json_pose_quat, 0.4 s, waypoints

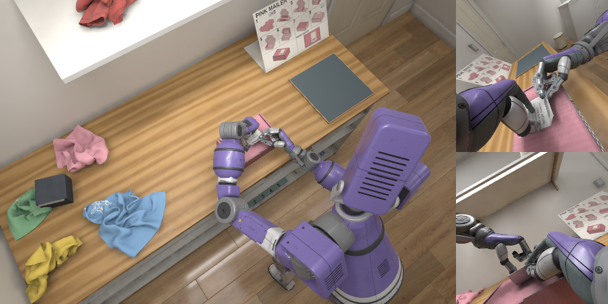R 505 -82 922, 68 70 -21, 70 -54 46, 0, tips 15 44 123, 24 54 125, 5 56 124, -10 43 56. L 555 -56 915, 4 -5 -100, -9 99 -5, 10, tips 15 -29 125, 15 -64 126, 6 -43 75, -10 -40 66. Base. Camera 145 453 2212, 29 -27 -92, -66 -75 2
{"right": {"position": [0.505, -0.082, 0.922], "rotation": [0.098, -0.619, -0.468, -0.623], "gripper": 0.000, "thumb": [0.015, 0.044, 0.123], "index": [0.024, 0.054, 0.125], "middle": [0.005, 0.056, 0.124], "ring": [-0.010, 0.043, 0.056]}, "left": {"position": [0.555, -0.056, 0.915], "rotation": [0.021, -0.044, 0.999, -0.025], "gripper": 0.010, "thumb": [0.015, -0.029, 0.125], "index": [0.015, -0.064, 0.126], "middle": [0.006, -0.043, 0.075], "ring": [-0.010, -0.040, 0.066]}, "base": [0.000, 0.000, 0.000]}

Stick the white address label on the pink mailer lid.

{"right": {"position": [0.505, -0.083, 0.920], "rotation": [0.098, -0.621, -0.468, -0.622], "thumb": [0.015, 0.050, 0.121], "index": [0.023, 0.050, 0.123], "middle": [0.005, 0.051, 0.122]}, "left": {"position": [0.552, -0.056, 0.902], "rotation": [0.018, -0.043, 0.999, -0.025], "thumb": [0.015, -0.029, 0.124], "ring": [-0.010, -0.040, 0.067]}}
